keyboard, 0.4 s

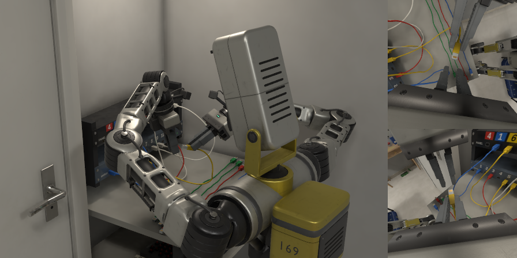R 3 635 1490, -78 53 -33, -39 0 92, 13. L -57 632 1460, 22 97 11, 42 0 -91, 18. Base. Camera 832, 0 37 93, 100 0 0

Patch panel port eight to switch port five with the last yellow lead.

R> d6 r23 w58 i1 e14 l5 x13 L> a37 f75 s53 q19
